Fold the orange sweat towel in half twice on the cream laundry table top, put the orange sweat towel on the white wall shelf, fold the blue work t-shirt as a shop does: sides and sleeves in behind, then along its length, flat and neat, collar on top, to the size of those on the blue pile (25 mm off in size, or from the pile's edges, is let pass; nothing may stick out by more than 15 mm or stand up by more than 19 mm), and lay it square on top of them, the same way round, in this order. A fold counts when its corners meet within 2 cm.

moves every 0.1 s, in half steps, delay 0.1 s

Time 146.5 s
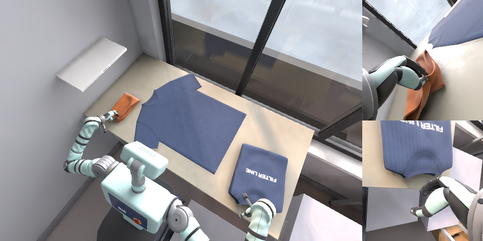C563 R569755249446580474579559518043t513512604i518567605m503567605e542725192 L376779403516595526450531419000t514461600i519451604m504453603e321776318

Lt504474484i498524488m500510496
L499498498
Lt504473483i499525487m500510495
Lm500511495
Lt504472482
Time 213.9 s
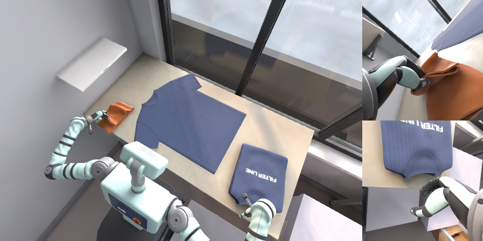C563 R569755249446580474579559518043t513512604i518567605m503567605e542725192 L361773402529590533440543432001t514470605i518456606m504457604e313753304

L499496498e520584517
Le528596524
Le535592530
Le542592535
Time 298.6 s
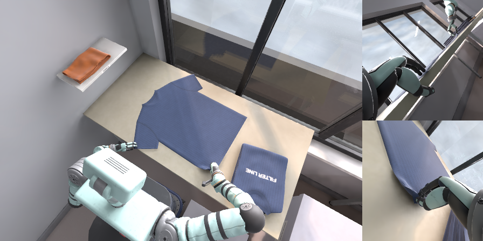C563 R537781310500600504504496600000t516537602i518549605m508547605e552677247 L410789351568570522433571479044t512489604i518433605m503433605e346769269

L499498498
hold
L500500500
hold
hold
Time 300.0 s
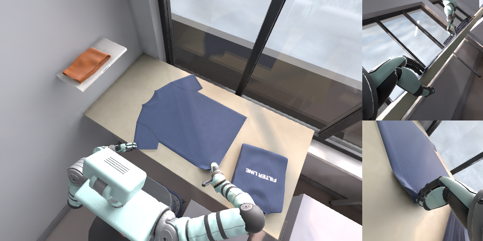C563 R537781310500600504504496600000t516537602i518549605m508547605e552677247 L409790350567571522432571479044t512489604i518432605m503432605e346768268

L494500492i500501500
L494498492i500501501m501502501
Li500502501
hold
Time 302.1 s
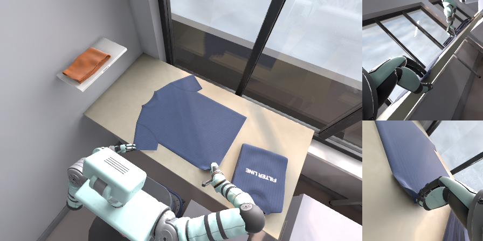C563 R537781310500600504504496600000t516537602i518549605m508547605e552677247 L409788348567571522432571479025t513479604i518442606m504441605e346767266

L502492499t500497499i500503499m500502499
L501492497t501486496i500510497m500505498
L501494497t500498500i500504500m500503500
L502494499t499500501i500502501m500503501
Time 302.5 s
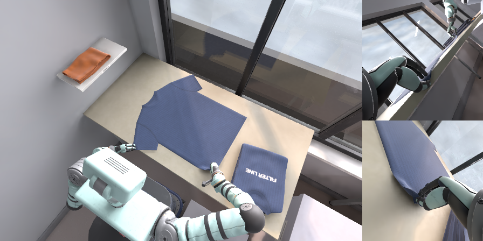C563 R537781310500600504504496600000t516537602i518549605m508547605e552677247 L410787348567571522433571478010t514470603i518450604m504446604e346767266

L504494498t499502502i500501501m500503501
L504494498t500498501i500504500m500505500
L501494497t500496500m500505500
L499494498t501490497i500506498m500503499
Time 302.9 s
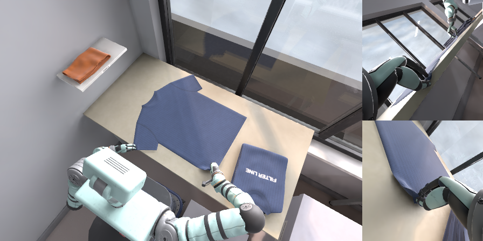C563 R537781310500600504504496600000t516537602i518549605m508547605e552677247 L411786347567571522433571478006t513470605i518452605m504451605e346767266

Lt502477490i499515494m500508497
Lt504471484i498519490m500510495
Lt505469481i498521488m500510494
Lt506469480i497523487m501511494
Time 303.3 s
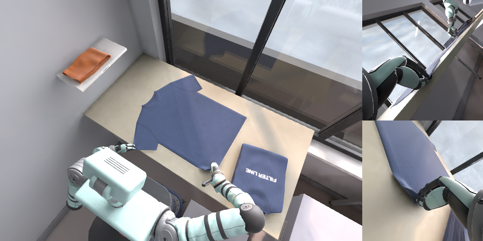C563 R537781310500600504504496600000t516537602i518549605m508547605e552677247 L411786347568571522433571478000t511463602i519456604m503454604e346767266

Lt507470480
hold
Lm500512494
Li498520488m499513494
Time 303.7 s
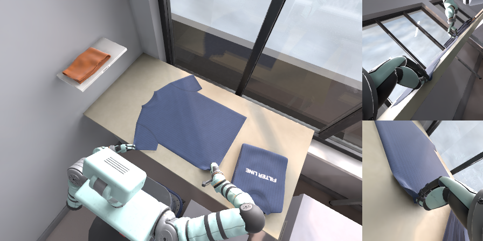C563 R537781310500600504504496600000t516537602i518549605m508547605e552677247 L411786347568570522433571479000t510461601i518459603m505453604e346767266

Lt508471481
Li499511493
L499498498t507478485i499511493m504513494
hold
Li499512492
Lm504513493
Lt507478484
R496498497 L496498497
R493496495 L493496495
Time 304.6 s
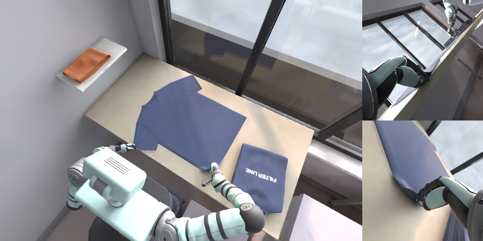C563 R537781310500600504504496600000t516537602i518549605m508547605e552677247 L411786347568571522433571478000t511454599i517466600m500454605e346767266

R489496492 L489496492
R487496491 L487496491
R486498489 L486496489
R486498489 L486496489
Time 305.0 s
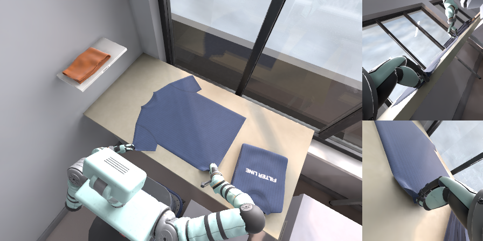C563 R536781309500600504504496600000t516537602i518549605m508547605e552677247 L409785346567571522433571478000t511454599i517466600m500454605e345766265

R486496489 L484494490
R483496488 L483494488
R480496487 L482496487
R482498487 L482496487
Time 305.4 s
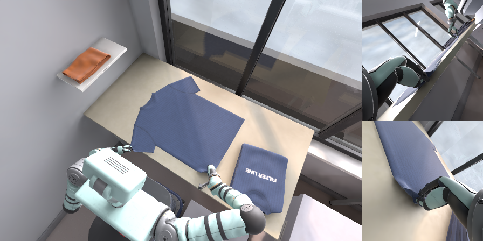C563 R532781307500600504504496600000t516537602i518549605m508547605e552677246 L406785344567571522433571478000t511454599i517466600m500454605e343764262

R483498488 L483496488
R483498488 L484494490
R486496489 L484496490
R486496489 L486496489
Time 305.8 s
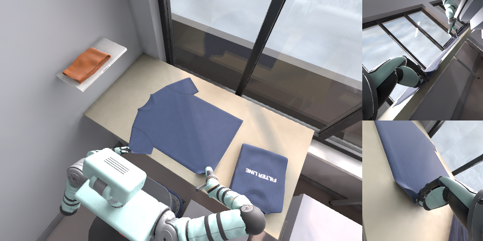C563 R529781304500600504504496600000t516537602i518549605m508547605e553677246 L402784341567571522433571478000t511454599i517466600m500454605e342761260

R487498491 L488496490
R489498492 L489496492
R493498495 L490496494
hold
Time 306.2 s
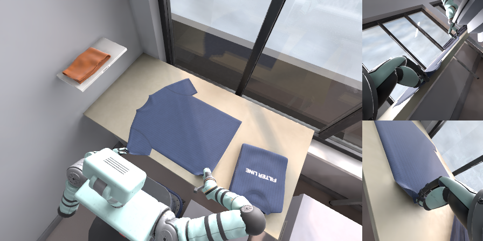C563 R526781302500600504504496600000t516537602i518549605m508547605e553678246 L400784340568571522433571478000t511454599i517466600m500454605e341759258

hold
hold
hold
R500492500500498500500 L506484508499502503500
R501490502 L512468516498504505500
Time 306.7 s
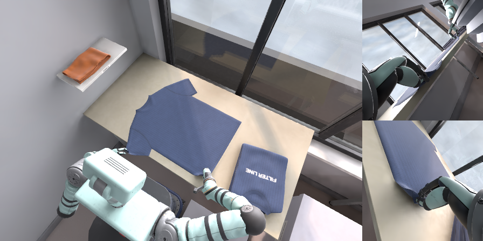C563 R526781302500600504504496600000t516537602i518549605m508547605e553678246 L400783340567571521433571478000t511454599i517466600m500454605e341759257

R502490504498500501500 L514460520499504507500
R502488504 L514458524499504507500
R502488504 L518456527497506508500
R502488504497500499500 L518456527497506508500e470502562
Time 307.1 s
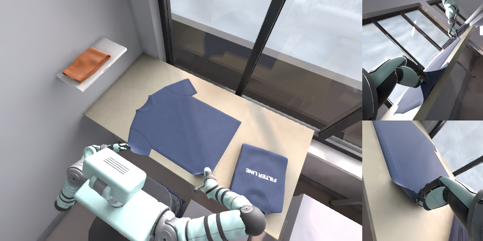C563 R527779303500600503503497600000t516537602i518549605m508547605e552676246 L403775345564575518428566480000t511454599i517466600m500454605e335759265

R503486505 L519454529499506507500e472500565
R503486505 L521454530500506509500e470496575
R503486505497500499500 L522454531498506510500e472492583
R504488504 L522454531498506510500
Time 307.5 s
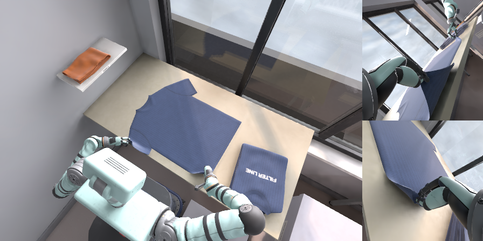C563 R527777304500600502503498600000t516537602i518549605m508547605e551673246 L408766352559580513422560483000t511453599i517466600m500454605e328758281

R505488506 L523454533498502510500
R503488505498500501500e497494499 L523454533498498510500
R504488507e497494499 L523454533496494511500
R505488506497500499500e497492499 L526456534497494513500
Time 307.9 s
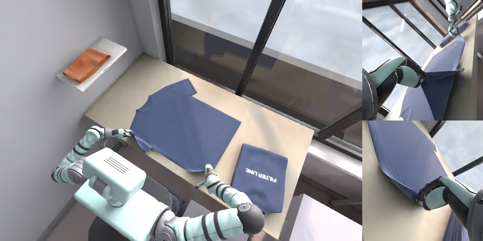C563 R528775306500600500503500600000t516537602i518549605m508547605e549671247 L413756359552585511417553482000t511454599i517466600m500454605e323754301

R504490504 L526458534499494512500
R504490504498500501500 L524458535498494510500
R504494504 L523460533498494510500
R504494507497500499500e498498505 L525462532498494510500
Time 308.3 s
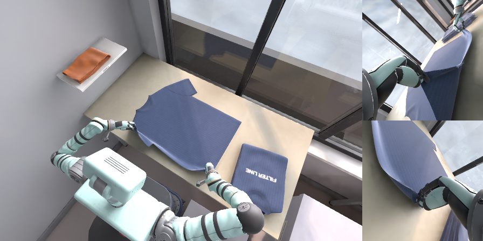C563 R529773308500600498503502600000t516537602i518549605m508547605e549669247 L418748368543590511413544477000t511454599i517466600m500454605e321745320

R503494505 L524466530498494510500
R504494504498500501500 L521466530498494510500
R504496503498500501500 L519468529498494510500e519462555
R504496503e500500504 L517472525499496507500e518468545
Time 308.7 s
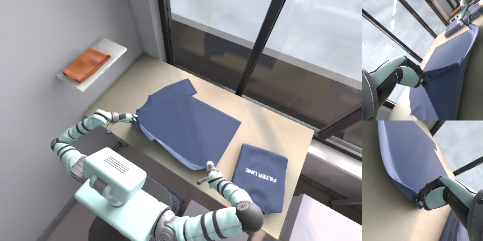C563 R530773309500600496503504600000t516537602i518549605m508547605e548669248 L423741375535593510411536472000t511453599i517466600m500454605e324734336

Re503502501 L509482513e511480526
Le503494505
L499496498
hold
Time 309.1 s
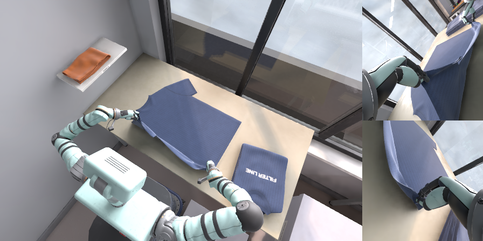C563 R531773310499600496503504600000t516537602i518549605m508547605e548669248 L425738378533594510411534471000t511453599i517466600m500454605e326730342

hold
B504500500
B515499500
B529498500
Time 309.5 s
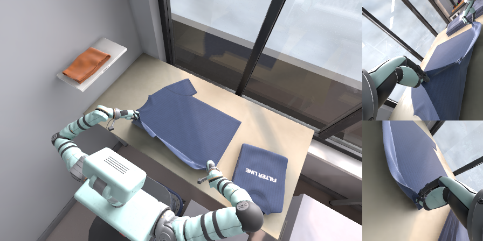C563 R531772310500600496503504600000t516537602i518549605m508547605e548669249 L425738378533594511411535471000t511453599i517466600m500454605e326730343

R505502506498500501500 L506502508499500503500 B537498500
B536498500
B526499500
hold
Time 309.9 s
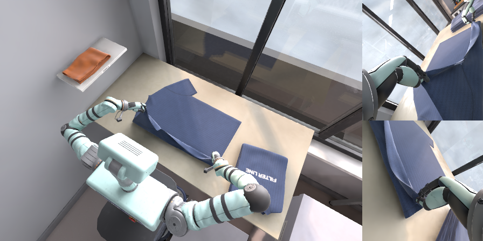C563 R541774325499600495503505600000t516537602i518549605m508547605e556668261 L435739393532594510410533471000t511453599i517466600m500454605e334729355

R489488483
hold
hold
hold
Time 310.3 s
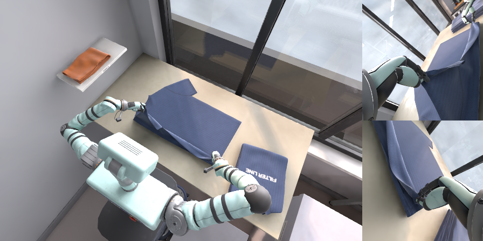C563 R539772323500600497503503600000t516537602i518549605m508547605e558668262 L433737391532594511411534471000t511453599i517466600m500454605e335729356

hold
hold
hold
hold
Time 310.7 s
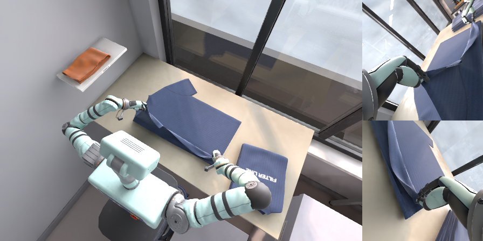C563 R541773325499600495503505600000t516537602i518549605m508547605e557668263 L435739393532594510410534471000t511453599i517466600m500454605e335729357

hold
hold
hold
hold
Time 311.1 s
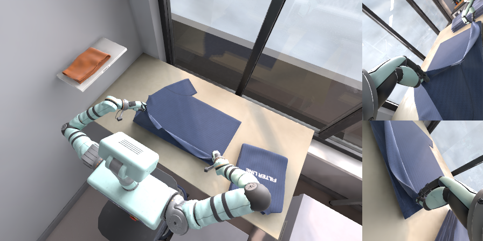C563 R540773324499600496503504600000t516537602i518549605m508547605e557668263 L434738393532594511410534471000t511453599i517466600m500454605e335729357

hold
hold
hold
hold
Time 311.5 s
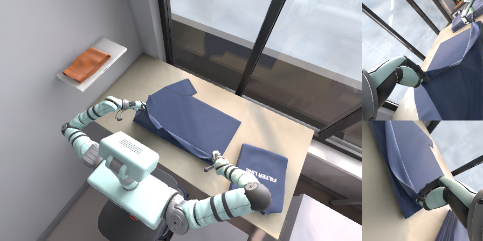C563 R540773324499600496503504600000t516537602i518549605m508547605e557668263 L434738393532594511410534471000t511453599i517466600m500454605e335729357

hold
hold
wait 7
L500498500
R500498500498502501500 L508500512499498503500
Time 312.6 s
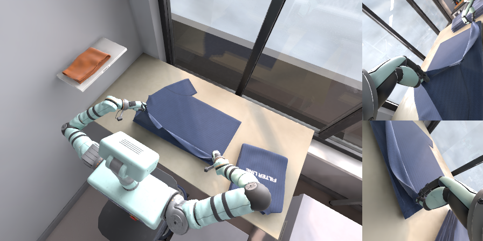C563 R540773324499600496503504600000t516537602i518549605m508547605e557668263 L434738393532594511410534471000t511453599i517466600m500454605e335729357

R501498502497502499500 L518502522497496508500
R504498503497502499500e496498511 L523504529497494508500
R504498504496502500500e496500511 L523506533497494508500
R504500503496502500500e496500511 L523508533496494511500
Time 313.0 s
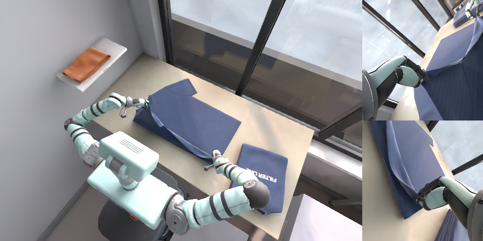C563 R541773325499600494505506600000t516537602i518549605m508547605e557668265 L438740399527596509410529467000t511453599i517466600m500454605e339727362

R502500504496502500500e497504513 L525510532496492511500
R502500504496502500500e500504509 L525512532498492510500
R501502502496502500500e502506508 L523514533496494511500
R503504501496502502500e502508508 L523518533496494511500
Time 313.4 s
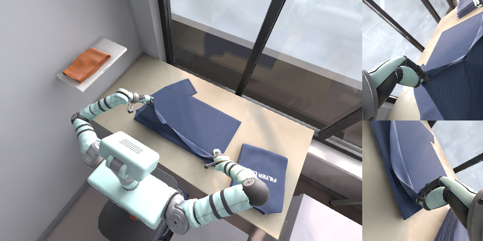C563 R541774326499599490506510599000t516537602i518549605m508547605e556668267 L444743406518598507410520462000t511453599i517466600m500454605e347725370

R504502503496502502500e503508505 L525520532496492511500
R502502504496502500500e504512504 L525524532495492512500
R504504503e504510504 L522530531495494512500
R504504503497502499500e501510511 L521534530496494511500
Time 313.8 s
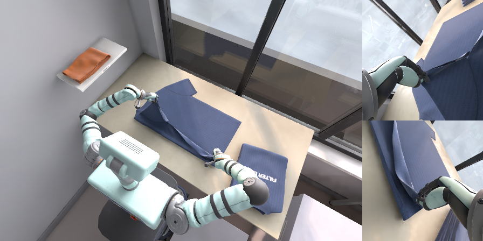C563 R542775327499599486508514599000t516537602i518549605m508547605e557670267 L449749414509600503410510457000t511453599i517466600m500454605e357727377

R501504502496502500500e504512507 L521534530496492511500
R501504502e504514507 L521536528495492512500
R504504503498502501500e502510508 L519538524496494511500
R503506501498502501500e502510508 L518538522496494511500
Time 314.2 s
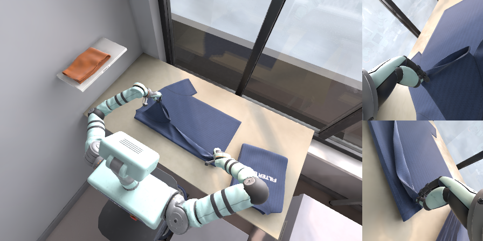C563 R543777328498599484509516598000t516537602i518549605m508547605e558672268 L453758421500600499412499452000t511453599i517466600m500454605e367730380

R500504500497502499500e502510508 L517536521496494511500
R501502502497502499500e503508505 L513536518496494511500
R501502502498500501500e503510505 L511536517496494509500
R500504500498500501500e503510505 L512536514495494507500
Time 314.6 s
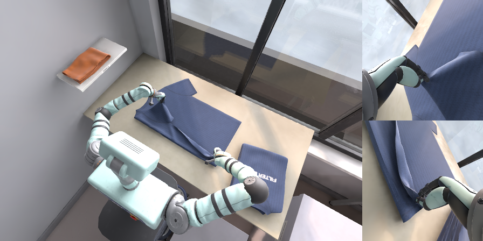C563 R543778329498598482510518598000t516537602i518549605m508547605e559674269 L457767426492600495415490448000t511453599i517466600m500454605e375732382

R502504499e501506506 L512534514497496508500
R500502500498502501500e501506506 L509532513497496508500
R500500500e501510506 L507526510496496506500
L504516503
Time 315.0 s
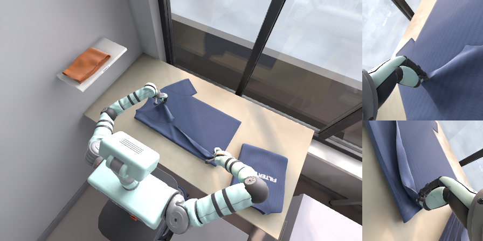C563 R544779329497598481511520597000t516537602i518549605m508547605e559676269 L459775429486599490418483446000t511453599i517466600m500454605e382734383

R499498498
hold
L497496499
hold
